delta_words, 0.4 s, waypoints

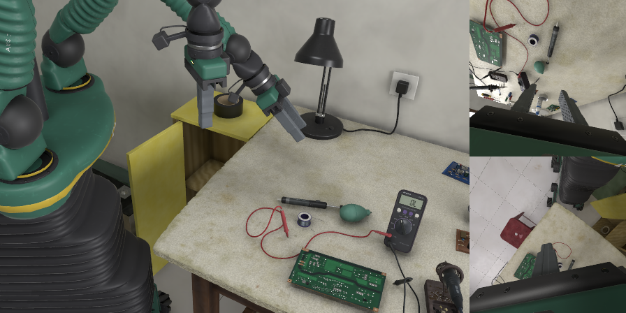R -49 493 846, 0 100 0, -38 0 93, 0. L 177 637 1055, 63 76 -11, 18 0 98, 50. Base. Camera 1629, 1 56 83, 100 -2 0

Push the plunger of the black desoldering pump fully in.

R down 100 away 1 open 1 L left 1 down 100 B500500500
